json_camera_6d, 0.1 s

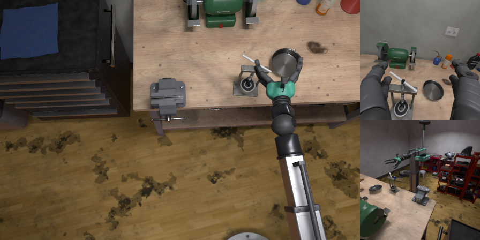R 357 -201 1005, 8 -89 45, 98 -1 -21, 126, tips 18 -74 146, 18 74 146, -18 75 146, -18 -74 147. Camera 1255, -1 -26 -97
{"arm": {"position": [0.357, -0.201, 1.005], "rotation": [-0.188, -0.460, -0.867, 0.978, -0.012, -0.206], "gripper": 0.126, "thumb": [0.018, -0.074, 0.146], "index": [0.018, 0.074, 0.146], "middle": [-0.018, 0.075, 0.146], "ring": [-0.018, -0.074, 0.147]}}

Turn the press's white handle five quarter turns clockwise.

{"arm": {"position": [0.389, -0.232, 1.021], "rotation": [-0.301, -0.485, -0.821, 0.950, -0.076, -0.303], "gripper": 0.126, "thumb": [0.018, -0.074, 0.146], "index": [0.018, 0.074, 0.146], "middle": [-0.018, 0.074, 0.146], "ring": [-0.018, -0.074, 0.147]}}
